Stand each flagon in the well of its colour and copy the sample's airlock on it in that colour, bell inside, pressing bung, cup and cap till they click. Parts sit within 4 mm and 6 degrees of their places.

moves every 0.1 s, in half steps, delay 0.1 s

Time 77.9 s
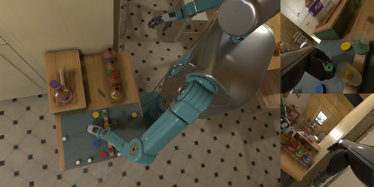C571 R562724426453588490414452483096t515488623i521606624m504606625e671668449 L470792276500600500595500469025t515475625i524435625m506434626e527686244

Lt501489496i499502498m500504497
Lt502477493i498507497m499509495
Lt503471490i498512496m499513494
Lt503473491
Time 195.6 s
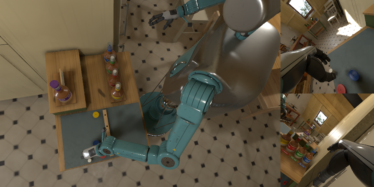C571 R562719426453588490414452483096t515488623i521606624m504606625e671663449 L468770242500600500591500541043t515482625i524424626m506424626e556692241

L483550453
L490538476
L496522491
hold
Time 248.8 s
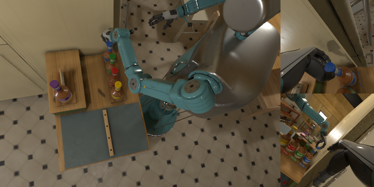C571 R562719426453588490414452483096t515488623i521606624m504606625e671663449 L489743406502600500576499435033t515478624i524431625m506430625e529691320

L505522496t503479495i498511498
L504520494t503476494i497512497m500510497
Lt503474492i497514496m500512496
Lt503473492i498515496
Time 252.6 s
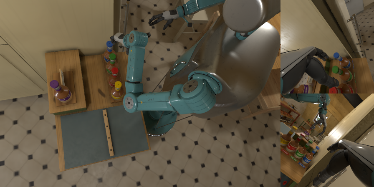C571 R562719426453588490414452483096t515488623i521606624m504606625e671663449 L506714381502600500576498435079t515500624i524406625m507406625e523695298

done
